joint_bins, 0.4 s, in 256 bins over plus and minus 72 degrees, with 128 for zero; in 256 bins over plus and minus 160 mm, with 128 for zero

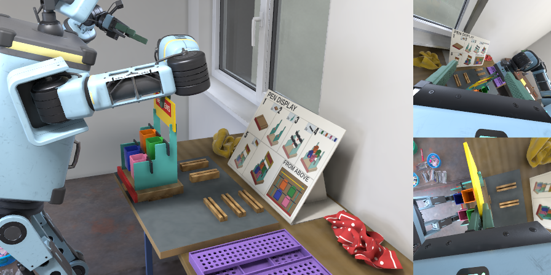R joints 119 23 -93 108 -77 68 -6, 407 19 319, 0 35 -94, 100 0 0, 5. L joints 40 69 17 138 -82 60 33, 391 250 505, 65 -69 -31, -57 -72 40, 110. Torso joints 474. Base. Camera -66 -1401 804, 38 85 -38, 92 -40 1

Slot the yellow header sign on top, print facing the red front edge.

126 128 127 129 126 127 128 1 128 128 128 128 128 128 128 255 128 128 128 128
